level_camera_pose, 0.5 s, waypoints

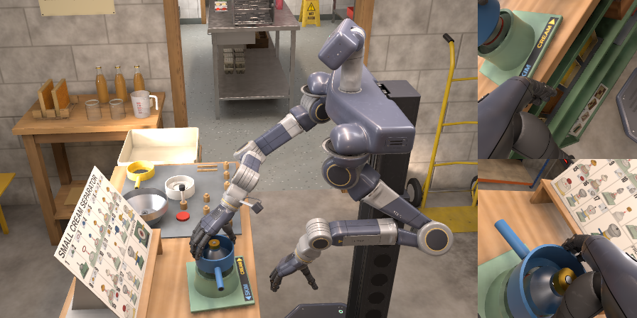R -89 943 1122, -4 100 -2, -82 -5 -56, 96, tips 15 -14 121, 21 114 118, 4 114 121, -12 109 121, -29 106 100. L 152 1043 1072, 23 97 -6, 90 -23 -37, 96, tips 15 12 123, 21 -106 124, 4 -106 125, -13 -107 121, -28 -104 102. Base. Camera 1093, -1 49 87, 100 2 0
R478736531496600498418495444096t500500500i500500500m500500500r500500500l500500500 L538761518523597494590477463096t500500500i500500500m500500500r500500500l500500500 B500500500

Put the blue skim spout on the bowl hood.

R478740531496600497418495444096t498507501i500494502m500494502r501496501
